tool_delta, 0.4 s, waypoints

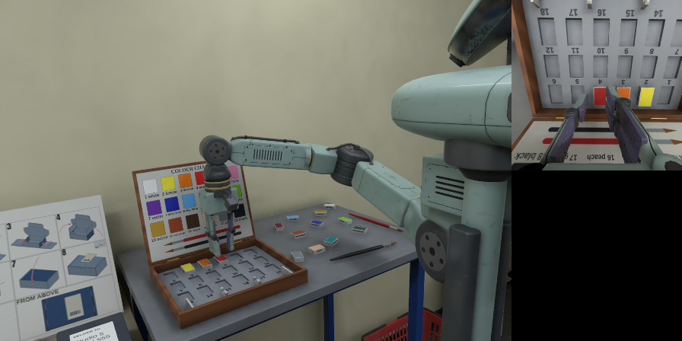R -106 364 851, 0 100 0, -86 0 -50, 30. Base. Camera 422, -1 20 98, 100 6 0

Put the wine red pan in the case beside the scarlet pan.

R485354474500501514500 B500500500
